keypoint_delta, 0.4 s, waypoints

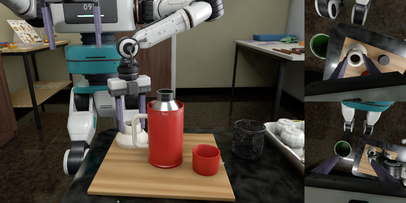R -233 56 708, 0 100 0, 100 0 4, 128. L -76 324 696, 0 100 -1, 92 0 38, 61. Base. Camera 391, -1 32 95, 100 2 0

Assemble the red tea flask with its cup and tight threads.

L526401506472501525526501479 B500500500
